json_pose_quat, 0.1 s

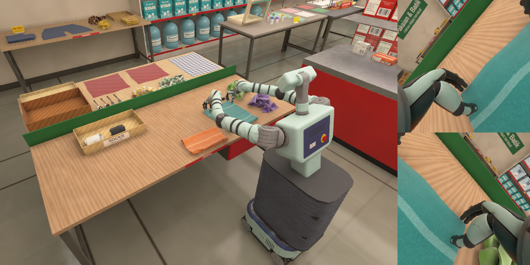R 778 -103 777, 0 0 -100, 100 1 0, 40, tips 13 13 104, 18 66 105, 4 66 105. L 774 121 779, 1 0 -100, -100 0 -1, 40, tips 12 -13 104, 18 -66 106, 3 -66 105. Base. Camera -420 1055 1814, 63 -44 -64, -58 -82 0
{"right": {"position": [0.778, -0.103, 0.777], "rotation": [0.001, 0.704, 0.710, 0.000], "gripper": 0.040, "thumb": [0.013, 0.013, 0.104], "index": [0.018, 0.066, 0.105], "middle": [0.004, 0.066, 0.105]}, "left": {"position": [0.774, 0.121, 0.779], "rotation": [0.002, -0.709, 0.705, -0.001], "gripper": 0.040, "thumb": [0.012, -0.013, 0.104], "index": [0.018, -0.066, 0.106], "middle": [0.003, -0.066, 0.105]}, "base": [0.000, 0.000, 0.000]}

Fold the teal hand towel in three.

{"right": {"position": [0.778, -0.104, 0.775]}, "left": {"position": [0.774, 0.121, 0.777], "thumb": [0.013, -0.013, 0.104]}}
